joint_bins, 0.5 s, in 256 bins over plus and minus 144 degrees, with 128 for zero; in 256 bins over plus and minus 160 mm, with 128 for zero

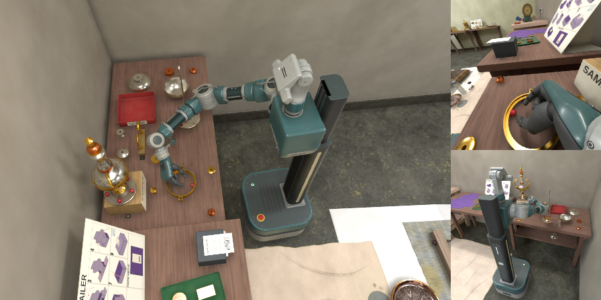R joints 67 24 -74 65 121 -73 -26, 524 47 765, -62 25 -74, 36 93 0, 14, tips 15 26 125, 16 67 125, 6 43 75, -10 40 66, -21 39 60. Torso joints 552. Base. Camera 458 756 2165, -9 -51 -86, -98 18 0

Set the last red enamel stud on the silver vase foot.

127 128 128 130 127 130 128 37 128 128 128 128 128 128 128 128 128 128 128 128 128 128 128 128 128 128 128
